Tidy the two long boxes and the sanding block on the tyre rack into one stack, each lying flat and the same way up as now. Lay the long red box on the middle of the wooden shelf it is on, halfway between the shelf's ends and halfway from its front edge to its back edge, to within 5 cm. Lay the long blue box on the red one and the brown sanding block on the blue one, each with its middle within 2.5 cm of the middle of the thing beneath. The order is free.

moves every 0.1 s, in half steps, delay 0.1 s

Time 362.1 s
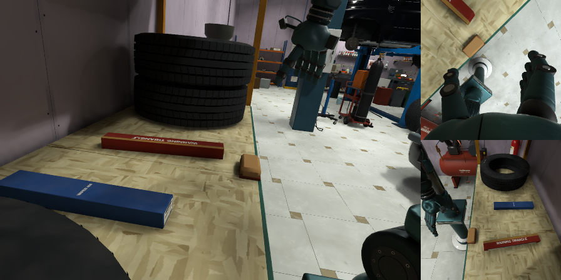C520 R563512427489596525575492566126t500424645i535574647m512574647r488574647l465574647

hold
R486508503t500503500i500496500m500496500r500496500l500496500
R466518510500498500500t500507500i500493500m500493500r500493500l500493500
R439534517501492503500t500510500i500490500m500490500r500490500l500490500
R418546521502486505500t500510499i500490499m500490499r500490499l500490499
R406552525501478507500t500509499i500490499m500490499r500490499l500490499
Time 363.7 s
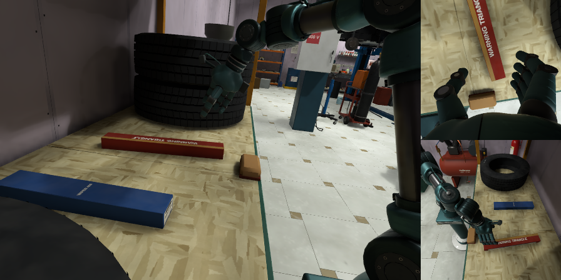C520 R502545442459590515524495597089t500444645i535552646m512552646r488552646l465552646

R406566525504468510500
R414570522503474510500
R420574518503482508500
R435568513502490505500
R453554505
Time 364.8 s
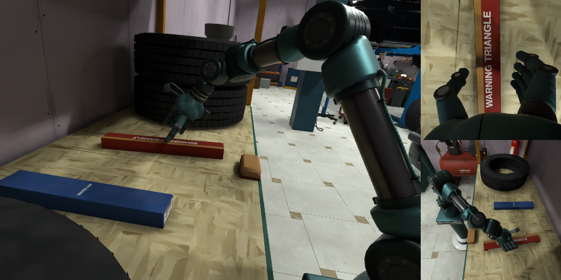C520 R475568448449586507501493600089t500445644i535552646m512552646r488552646l465552646

R479534498t500506500i500494500m500494500r500494500l500494500
R475542499t500510500i500491500m500491500r500491500l500491500
R478536500t500511500i500489500m500489500r500489500l500489500
R481532499i500488500m500488500r500488500l500488500
R485522500t500507500i500488500m500488500r500488500l500488500
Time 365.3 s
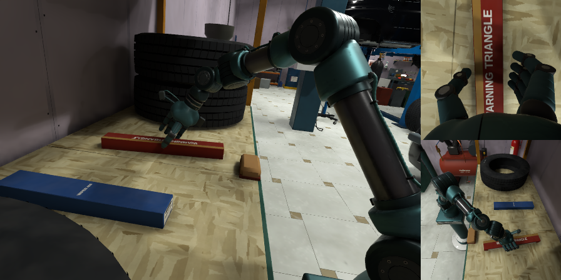C520 R470576448449586507501493600074t500452644i535544646m512544646r488544646l465544646

R491514501t500506500i500494500m500494500r500494500l500494500
Rt500507500i500495500m500495500r500495500l500495500
Rt500509500i500496500m500496500r500496500l500496500
Rt500503500i500499500m500498500r500499500l500499500
Rt500508499i500498500m500496500r500497500l500497500
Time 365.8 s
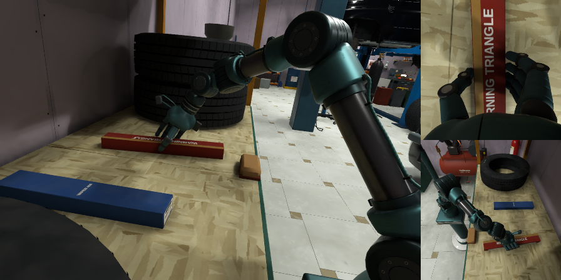C520 R468579448449586507501493600057t500459645i535533647m512535647r488534647l465534647

Rt500514497i500496499m500493499r500494499l500495499
Rt500516497l500494499
Rt500517497i500494499m500491499r500491499l500492499
Rm500490499
Ri500497500
hold
R500492500
R500478500
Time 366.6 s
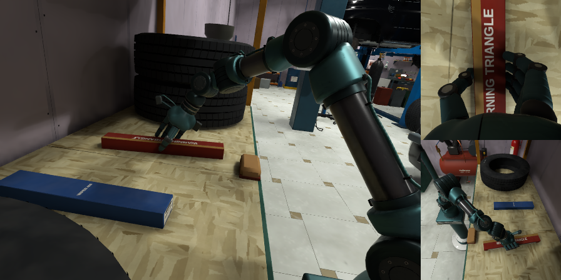C520 R468579448449586507501493600055t500460644i535529646m512534647r488533647l465532647

R496458494
R493440480
R484442455500504500500
R475462428500512500500
R468490414500516500500
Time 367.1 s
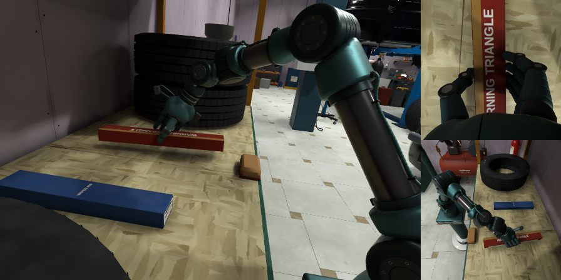C520 R467569443449586507502493600055t500460644i535529646m512534647r488533647l465533647

R469510415500516500500
R475524432500512500500
R487528463
R495522485
R500510496
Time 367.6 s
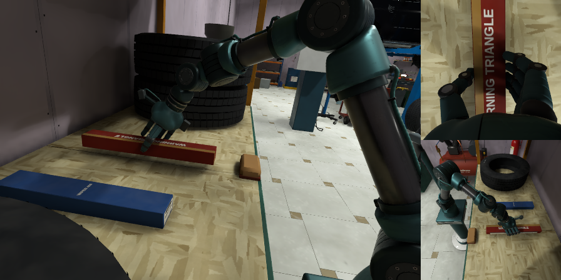C520 R460572426450586513513493599055t500460644i535529646m512534647r488533647l465532647

hold
hold
hold
R502510501
R502522501
R502526501
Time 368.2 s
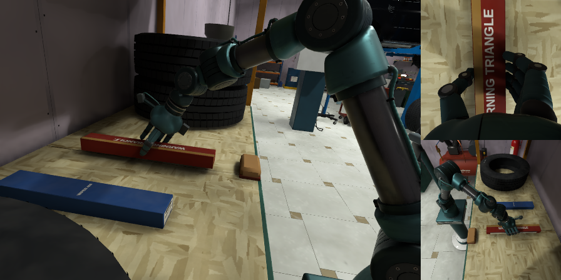C520 R460575425450586513513493599055t500460644i535529646m512534647r488533647l465532647

R500518500
R500508500
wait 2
R500502500t500509499i500499500m500495499r500496499l500496499
Rt500501500i500500501m500500501r500500501l500499500
R500500500t500499500i500501500m500501500r500501500l500501500
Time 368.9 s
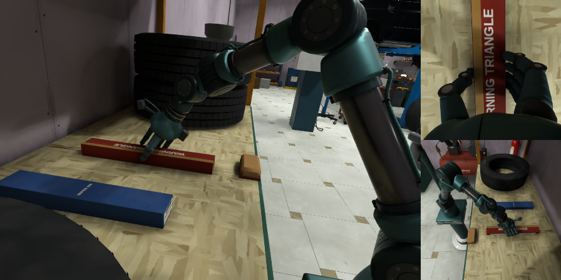C520 R460579425450586513513493599055t500460644i535529646m512534647r488533647l465533647

Ri500502500m500501500r500501500
Rt500499500m500501500r500501500l500502500
Ri500503500m500502500r500502500
Rt500496500i500506500m500505500r500505500l500505500
R502496501t500491500i500513501m500509500r500510500l500510500
R506484500t500488500i500516501m500511500r500512500l500513500
R511464494t500488500i500516500m500512499r500513499l500513500
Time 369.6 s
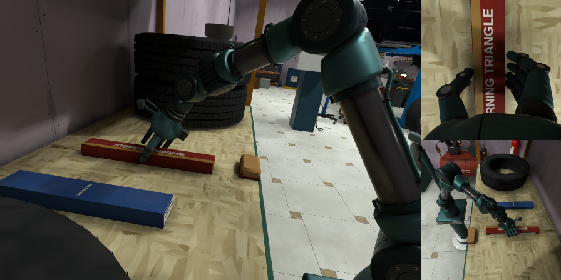C520 R460578425450586513513493599069t500454645i535538647m512541647r488541647l465540647

R514444480t500488499i500514499m500512499r500512499l500513499
R512436459t500488499i500512499m500512499r500512499l500512499
R498448428t500491500r500508500l500508500
R485468403t500496500i500505500
R477484390t500499500
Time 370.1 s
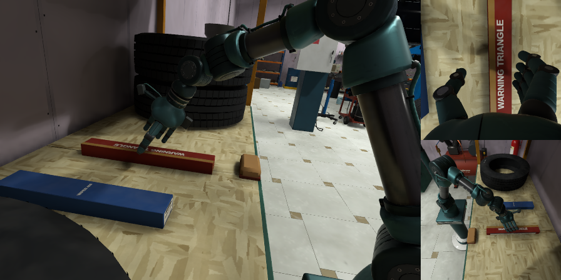C520 R462566414450586513513493599099t500439644i535557646m512557647r488557647l465557647

R473490390
R471494389
R470498391
R471498389
R468502391
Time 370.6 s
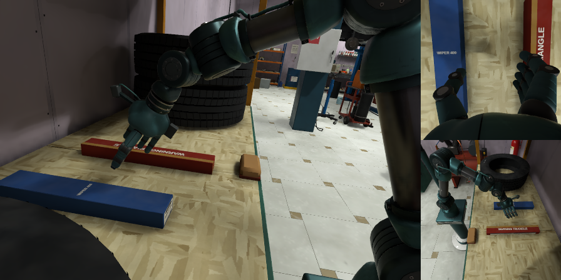C520 R455564386450586513513493599100t500440644i535558647m512558646r488558647l465558647

R465508398
R467516409
R471522439
R477522467
R487514489
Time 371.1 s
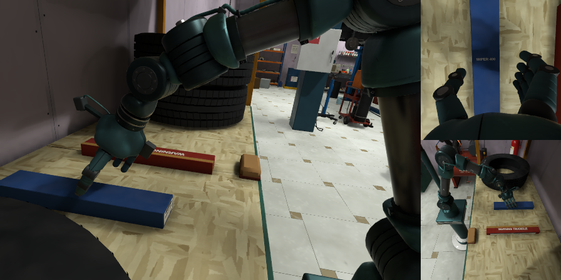C520 R447567364451586513513493599100t500440644i535558647m512558646r488558647l465558647

hold
hold
hold
hold
R490518503t500504500i500497500m500497500r500498500l500498500
R480536503t500507500i500494500m500493500r500494500l500495500
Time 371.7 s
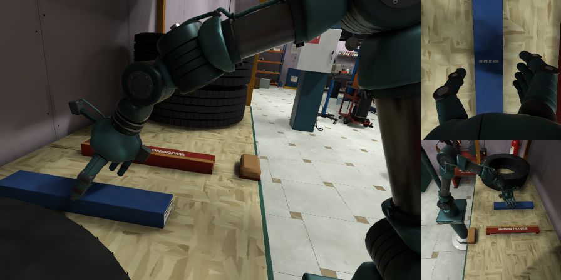C520 R446568363450586513513493599100t500440644i535558647m512558646r488558647l465558647

R475544503t500510500i500491500m500490500r500491500l500491500
R477538504t500510500i500489500m500489500r500489500l500489500
R481532503t500508500i500489500m500489500r500489500l500489500
R487526501t500506500i500488500m500489500r500489500l500489500
R494514500t500506500i500495500m500495500r500490500l500489500
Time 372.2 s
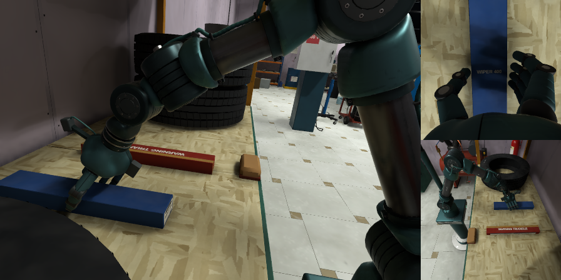C520 R440578364451586513513493599076t500450644i535545646m512544646r488545647l465545647

Rt500507500i500495500m500495500r500495500l500495500
R500500500t500509500i500495500m500496500r500496500l500496500
Rt500498500i500499500m500499500r500499500l500499500
Rt500501500i500499500m500499500r500497500l500498500
Rt500505500i500499500m500497500r500496500l500496500
Rt500510500i500498500m500496500r500495500
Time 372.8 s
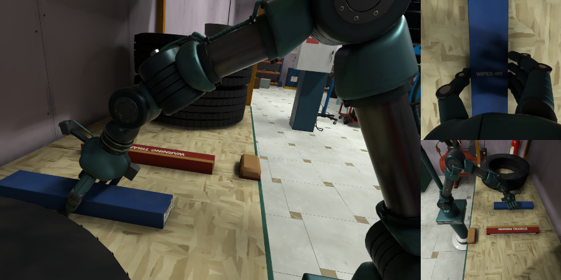C520 R440579364450586513513493599067t500453645i535538647m512539646r488538647l465537647

hold
Rt500511499i500496499m500494499r500494499l500494499
Rt500511499i500496500r500493499
Rm500493500l500493499
R500490500
R499474502
R503456514
R512442535
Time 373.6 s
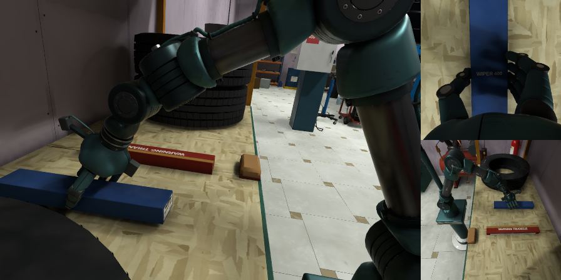C520 R440576364451586513513493599064t500455645i535534647m512538647r488537647l465536647

R521440560
R529454583
R532468597
R535476602
R534482604
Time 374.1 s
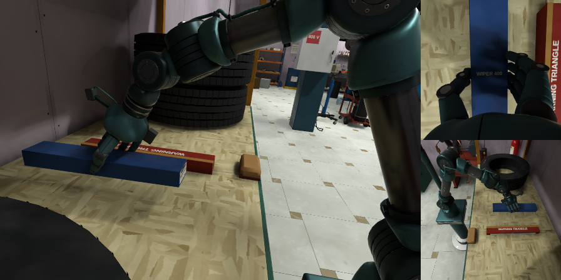C520 R446564383450586513513493599064t500455645i535534647m512538647r488537647l465536647

R537484603
R536486605
R536488605
R533492601
R534498598
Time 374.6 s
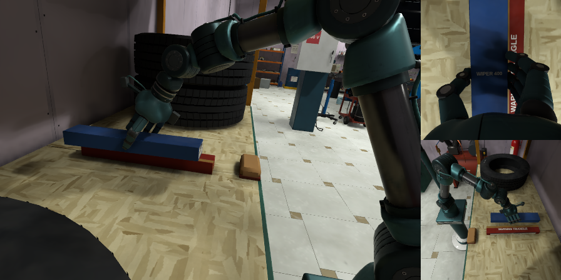C520 R455561410450586513513493599064t500455645i535534647m512538647r488537647l465536647

R529510578
R518520552
R509520527500498500500
hold
hold
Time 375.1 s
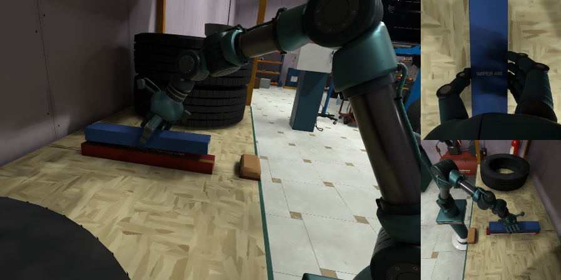C520 R460564425450586512512493599064t500455645i535534647m512538647r488537647l465536647

hold
hold
R500512500
R500524500
R500528500
R500520500
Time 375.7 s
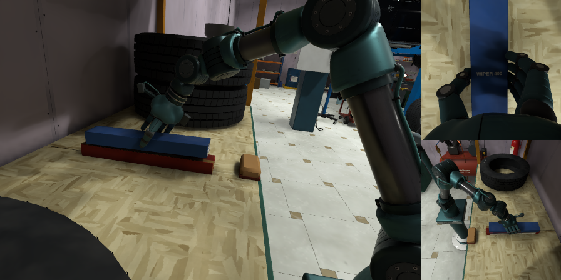C520 R460567425450586512512493599064t500455645i535534647m512538647r488537647l465536647

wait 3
Rt500506500m500497500r500497500l500497500
Rt500501500m500500501r500500501l500500501
Rt500499500i500501500m500501500r500501500l500501500
R500500500
Rt500499500i500502500m500501499r500501499l500501499
Rt500499500i500503500m500501500r500501500
Rt500495500i500507500m500505500r500505500l500505500
